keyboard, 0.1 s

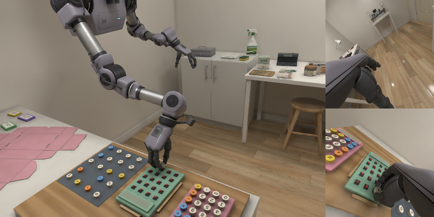R -44 524 667, 0 100 0, -68 0 -73, 14, tips 15 32 124, 22 61 125, 5 60 125, -12 43 56, -28 40 51. L 112 386 1453, 0 100 0, -92 0 40, 96, tips 15 12 123, 26 -105 124, 5 -106 125, -16 -106 122, -40 -102 103. Base. Camera 588, -3 42 91, 100 8 0

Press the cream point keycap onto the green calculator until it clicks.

R> f1 s1 x14 thumb 1 3 -2 index 0 -1 -1 middle 0 -2 -1
